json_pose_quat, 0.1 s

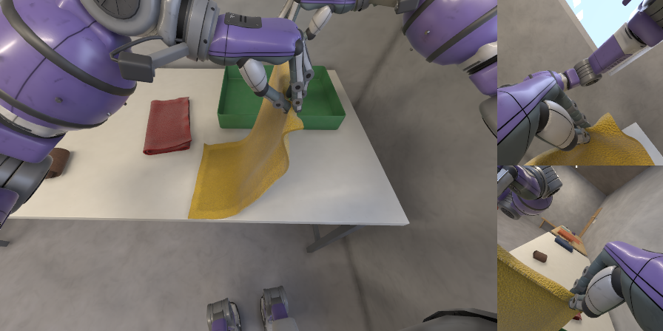R 560 -177 315, 13 47 -87, 24 84 49, 0, tips 16 37 125, 22 52 126, 9 52 126, -13 47 121. L 372 -126 317, -10 -49 -87, 18 85 -50, 0, tips 15 -39 124, 22 -52 126, 4 -50 126, -13 -48 122. Base. Head -12 56. Camera 161 -15 486, 55 -12 -83, -21 -98 0
{"right": {"position": [0.560, -0.177, 0.315], "rotation": [0.034, 0.132, 0.959, 0.249], "gripper": 0.000, "thumb": [0.016, 0.037, 0.125], "index": [0.022, 0.052, 0.126], "middle": [0.009, 0.052, 0.126], "ring": [-0.013, 0.047, 0.121]}, "left": {"position": [0.372, -0.126, 0.317], "rotation": [0.025, -0.100, -0.961, 0.256], "gripper": 0.000, "thumb": [0.015, -0.039, 0.124], "index": [0.022, -0.052, 0.126], "middle": [0.004, -0.050, 0.126], "ring": [-0.013, -0.048, 0.122]}, "base": [0.000, 0.000, 0.000], "head": [-0.209, 0.976]}

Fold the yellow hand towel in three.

{"right": {"position": [0.568, -0.155, 0.346], "rotation": [0.036, 0.131, 0.951, 0.278], "thumb": [0.021, 0.078, 0.101], "index": [0.018, 0.025, 0.112], "middle": [0.005, 0.040, 0.119]}, "left": {"position": [0.379, -0.106, 0.347], "rotation": [0.027, -0.095, -0.955, 0.281], "thumb": [0.021, -0.080, 0.100], "index": [0.018, -0.027, 0.112], "middle": [0.005, -0.037, 0.118], "ring": [-0.013, -0.047, 0.122]}}
